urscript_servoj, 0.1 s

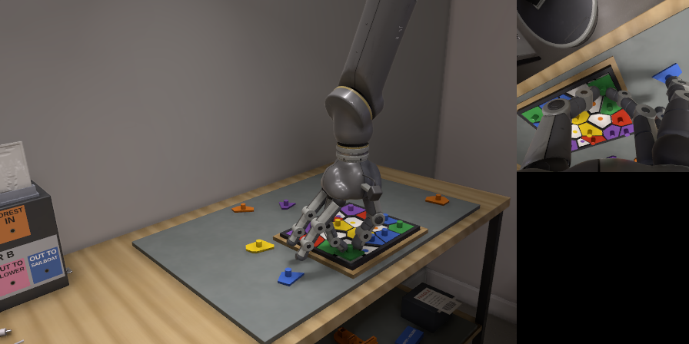R joints -19 35 -13 126 16 24 -67, 481 52 62, 0 0 -100, 66 75 0, 9, tips 0 -18 176, 30 110 168, 0 15 178, -30 111 168. Torso joints 873. Base. Camera 136 787 487, 58 -75 -32, -80 -60 -4
servoj([-0.3333, 0.6183, -0.2347, 2.1904, 0.2776, 0.4261, -1.1750])
rq_move(240)
set_thumb([0.000, -0.018, 0.176])
set_index([0.030, 0.110, 0.168])
set_middle([0.000, 0.015, 0.178])
set_ring([-0.030, 0.111, 0.168])
set_torso([0.873])
set_base([0.000, 0.000, 0.0000])

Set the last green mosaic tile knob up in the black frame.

servoj([-0.3272, 0.6236, -0.2295, 2.1888, 0.2766, 0.4209, -1.1819])
rq_move(255)
set_thumb([0.000, -0.014, 0.175])
set_middle([0.000, 0.009, 0.176])
set_base([0.000, 0.000, -0.0002])
